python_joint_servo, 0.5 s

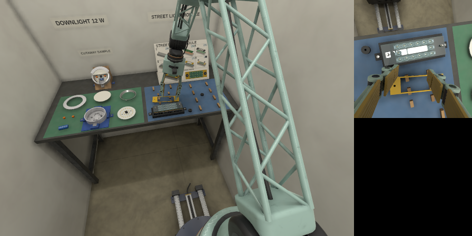R joints -1 47 93 15 43 8, 852 71 97, -5 17 -98, 31 94 15, 77. Torso joints 147. Camera 57 194 755, 65 -14 -74, -21 -98 0
arm.servo_j([-0.015, 0.823, 1.631, 0.254, 0.755, 0.138])
arm.gripper.move(0.077)
torso.move(0.147)

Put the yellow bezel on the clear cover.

arm.servo_j([0.131, 0.905, 1.558, 0.663, 0.930, 0.315])
